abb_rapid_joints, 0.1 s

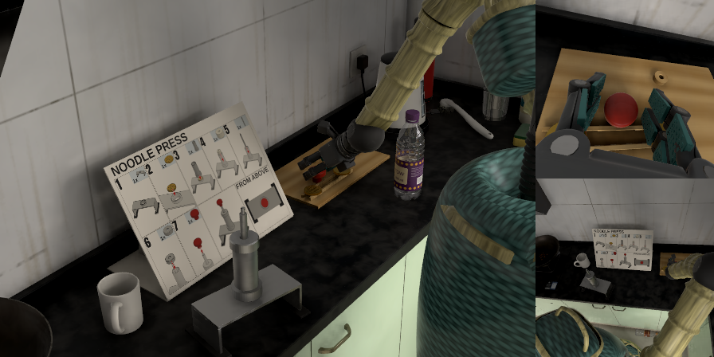R joints 141 12 10 120 21 29 148, 808 -206 856, 76 1 -65, 2 -100 1, 62. Torso joints 499. Base. Camera -529 912 1770, 71 -51 -48, -60 -80 -3
MoveAbsJ [141.1,12.5,10.2,119.8,21.1,29.3,148.3], vmax, fine, tool0;
g_MoveTo 61.6;
Set_torso [499.0];
Set_base [0.0,0.0,0.0];

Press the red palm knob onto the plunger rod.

MoveAbsJ [141.3,12.1,10.1,119.7,21.6,28.6,148.2], vmax, fine, tool0;
g_MoveTo 21.5;
Set_base [0.0,0.1,0.0];
